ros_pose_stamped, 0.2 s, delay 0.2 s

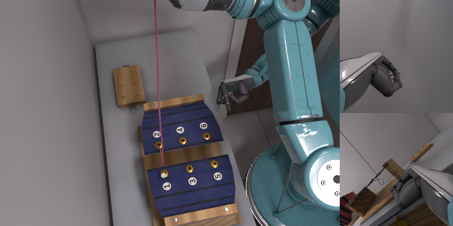R 351 -156 813, 45 89 0, 89 -45 1, 0, tips 21 44 80, 18 47 124, 6 44 74. L 543 -137 1369, 53 -77 37, -82 -57 1, 0, tips 17 -40 106, 20 -48 107, 7 -45 62. Base. Camera 636 326 1674, -11 -51 -85, -97 25 -3
right_pose: {position: {x: 0.3510, y: -0.1564, z: 0.8125}, orientation: {x: -0.602, y: -0.372, z: -0.603, w: 0.368}}
right_gripper: {position: 0.0000}
right_thumb: {thumb_x: 0.0213, thumb_y: 0.0441, thumb_z: 0.0802}
right_index: {index_x: 0.0175, index_y: 0.0468, index_z: 0.1242}
right_middle: {middle_x: 0.0062, middle_y: 0.0436, middle_z: 0.0742}
left_pose: {position: {x: 0.5429, y: -0.1374, z: 1.3687}, orientation: {x: 0.500, y: -0.259, z: 0.730, w: 0.387}}
left_gripper: {position: 0.0000}
left_thumb: {thumb_x: 0.0171, thumb_y: -0.0398, thumb_z: 0.1055}
left_index: {index_x: 0.0198, index_y: -0.0484, index_z: 0.1067}
left_middle: {middle_x: 0.0069, middle_y: -0.0451, middle_z: 0.0624}
base: {forward: 0.0000, left: 0.0000, turn_left: 0.000}

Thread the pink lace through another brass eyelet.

right_pose: {position: {x: 0.3509, y: -0.1564, z: 0.8128}, orientation: {x: -0.602, y: -0.372, z: -0.603, w: 0.368}}
right_thumb: {thumb_x: 0.0209, thumb_y: 0.0444, thumb_z: 0.0803}
right_index: {index_x: 0.0176, index_y: 0.0477, index_z: 0.1246}
right_middle: {middle_x: 0.0066, middle_y: 0.0435, middle_z: 0.0745}
left_pose: {position: {x: 0.5734, y: -0.1657, z: 1.4599}, orientation: {x: 0.477, y: -0.261, z: 0.734, w: 0.407}}
left_thumb: {thumb_x: 0.0198, thumb_y: -0.0547, thumb_z: 0.0966}
left_index: {index_x: 0.0227, index_y: -0.0343, index_z: 0.0965}
left_middle: {middle_x: 0.0069, middle_y: -0.0451, middle_z: 0.0628}
